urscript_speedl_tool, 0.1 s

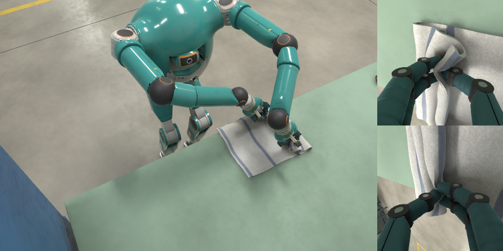R 277 1124 895, 54 80 27, -71 60 -37, 0, tips 0 -6 145, 12 4 146, -12 5 147. L 370 1129 763, 41 88 23, -78 47 -41, 0, tips 0 9 145, 12 -5 148, -12 -3 145. Base. Camera 1971, -3 80 60, 100 4 0

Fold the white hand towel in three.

speedl(in_tool([0.000, 0.048, -0.028, -0.04, 0.00, 0.00]), a=5) # right
rq_move(254) # right
set_thumb([0.000, 0.000, 0.000]) # right
set_index([0.000, 0.000, 0.000]) # right
set_middle([0.000, 0.000, 0.000]) # right
speedl(in_tool([0.003, 0.050, -0.016, 0.00, 0.00, 0.00]), a=5) # left
rq_move(255) # left
set_thumb([0.000, 0.000, 0.000]) # left
set_index([0.000, 0.000, 0.000]) # left
set_middle([0.000, 0.000, 0.000]) # left
set_base([0.000, 0.000, 0.00])
